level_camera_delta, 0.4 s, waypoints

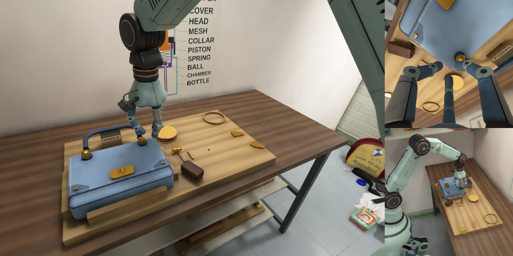R -104 321 466, 0 100 -1, -61 0 79, 27, tips 0 -22 147, 18 10 147, -18 11 147. Base. Camera 462, 2 56 83, 100 -4 0

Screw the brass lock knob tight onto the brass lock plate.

R557527522500403500500i500500500m500500500
